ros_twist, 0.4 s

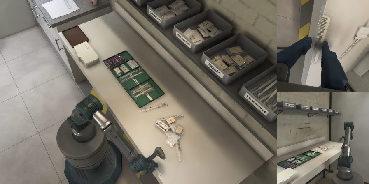R 280 -508 11, 48 -1 -88, 88 1 48, 34. Base. Camera -61 -843 1422, 32 49 -81, 84 -55 0

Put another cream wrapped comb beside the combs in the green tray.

twist: {linear: {x: 0.000, y: -0.002, z: 0.000}, angular: {x: 0.01, y: -0.04, z: 0.00}}
gripper: {position: 0.021}
cmd_vel: {linear: {x: 0.000, y: 0.000}, angular: {z: 0.000}}
